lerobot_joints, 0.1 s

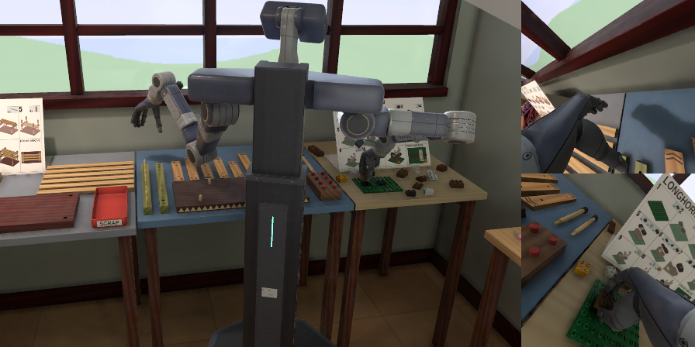R joints 85 87 -116 114 64 -31 21, 418 -288 42, 0 2 -100, 94 35 1, 25, tips 16 27 124, 23 68 125, 7 68 125, -10 43 56, -22 42 51. L joints 34 48 16 90 -19 -98 3, 434 580 167, 0 0 -100, -50 -87 0, 96, tips 15 12 123, 21 -106 124, 4 -106 125, -13 -107 122, -28 -104 102. Torso joints 524. Base. Camera -1414 -141 804, 91 13 -39, 16 -99 3
{"right_j1.pos": 84.8, "right_j2.pos": 87.3, "right_j3.pos": -116.1, "right_j4.pos": 113.7, "right_j5.pos": 63.5, "right_j6.pos": -31.0, "right_j7.pos": 21.1, "right_grip.pos": 26, "right_thumb_x.pos": 16.0, "right_thumb_y.pos": 27.5, "right_thumb_z.pos": 124.1, "right_index_x.pos": 23.0, "right_index_y.pos": 67.8, "right_index_z.pos": 125.0, "right_middle_x.pos": 6.9, "right_middle_y.pos": 67.7, "right_middle_z.pos": 124.9, "right_ring_x.pos": -9.8, "right_ring_y.pos": 43.0, "right_ring_z.pos": 55.8, "right_little_x.pos": -21.7, "right_little_y.pos": 41.6, "right_little_z.pos": 51.2, "left_j1.pos": 33.7, "left_j2.pos": 47.9, "left_j3.pos": 15.8, "left_j4.pos": 89.8, "left_j5.pos": -18.6, "left_j6.pos": -98.4, "left_j7.pos": 2.6, "left_grip.pos": 100, "left_thumb_x.pos": 15.0, "left_thumb_y.pos": 12.0, "left_thumb_z.pos": 123.1, "left_index_x.pos": 21.1, "left_index_y.pos": -105.7, "left_index_z.pos": 124.2, "left_middle_x.pos": 4.0, "left_middle_y.pos": -106.2, "left_middle_z.pos": 125.3, "left_ring_x.pos": -12.6, "left_ring_y.pos": -106.9, "left_ring_z.pos": 121.5, "left_little_x.pos": -28.2, "left_little_y.pos": -104.4, "left_little_z.pos": 102.2, "t1.pos": 523.5, "forward.pos": 0.0, "left.pos": 0.0, "turn_left.pos": 0.0}

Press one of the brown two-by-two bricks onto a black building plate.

{"right_j1.pos": 85.8, "right_j2.pos": 86.9, "right_j3.pos": -117.0, "right_j4.pos": 114.0, "right_j5.pos": 62.5, "right_j6.pos": -30.2, "right_j7.pos": 20.4, "right_grip.pos": 11, "right_thumb_x.pos": 19.9, "right_thumb_y.pos": 61.7, "right_thumb_z.pos": 109.9, "right_index_x.pos": 21.0, "right_index_y.pos": 48.9, "right_index_z.pos": 119.0, "right_middle_x.pos": 5.8, "right_middle_y.pos": 50.4, "right_middle_z.pos": 117.8, "right_ring_x.pos": -10.0, "right_ring_y.pos": 43.3, "right_ring_z.pos": 55.6, "right_little_x.pos": -21.4, "right_little_y.pos": 41.6, "right_little_z.pos": 51.2, "left_j1.pos": 33.7, "left_j2.pos": 47.9, "left_j3.pos": 15.8, "left_j4.pos": 89.8, "left_j5.pos": -18.6, "left_j6.pos": -98.4, "left_j7.pos": 2.6, "left_grip.pos": 100, "left_thumb_x.pos": 15.0, "left_thumb_y.pos": 12.0, "left_thumb_z.pos": 123.1, "left_index_x.pos": 21.1, "left_index_y.pos": -105.6, "left_index_z.pos": 124.2, "left_middle_x.pos": 4.0, "left_middle_y.pos": -106.2, "left_middle_z.pos": 125.3, "left_ring_x.pos": -12.6, "left_ring_y.pos": -106.9, "left_ring_z.pos": 121.5, "left_little_x.pos": -28.2, "left_little_y.pos": -104.4, "left_little_z.pos": 102.2, "t1.pos": 523.5, "forward.pos": 0.0, "left.pos": 0.0, "turn_left.pos": 0.0}
